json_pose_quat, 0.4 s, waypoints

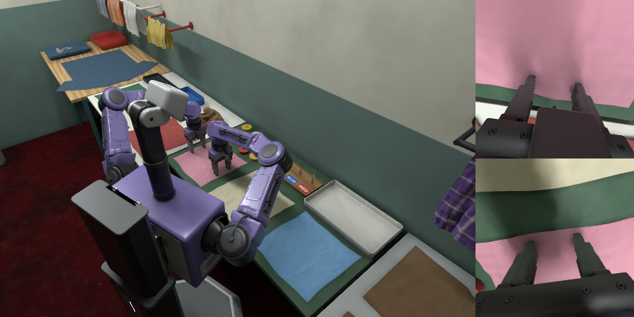R 439 107 14, 0 0 -100, -95 30 0, 54. L 500 307 14, 0 0 -100, -96 30 0, 56. Base. Camera -315 -551 887, 62 47 -63, 58 -81 -3
{"right": {"position": [0.439, 0.107, 0.014], "rotation": [0.001, 0.591, -0.807, 0.002], "gripper": 0.054}, "left": {"position": [0.500, 0.307, 0.014], "rotation": [0.000, 0.593, -0.805, 0.001], "gripper": 0.056}, "base": [0.000, 0.000, 0.000]}

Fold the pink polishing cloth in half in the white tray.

{"right": {"position": [0.439, 0.107, 0.013]}, "left": {"position": [0.500, 0.307, 0.011], "gripper": 0.053}}
